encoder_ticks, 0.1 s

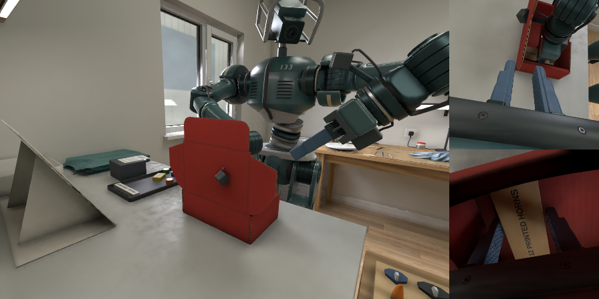R joints 77 -11 -109 59 -93 69 -108, 445 108 820, 0 0 -100, 1 -100 0, 55. L joints 92 60 -100 77 143 -73 -84, 514 265 1045, 0 -77 -64, -100 -2 2, 24. Torso joints 437. Base. Camera 894 382 1127, -77 -60 -22, -62 79 2
2919,1928,807,2722,985,2834,820,55,3099,2732,911,2919,3679,1219,1094,24,437,0,0,2048

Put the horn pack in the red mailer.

2922,1931,808,2726,985,2835,822,62,3099,2732,911,2918,3679,1219,1094,24,437,0,0,2048
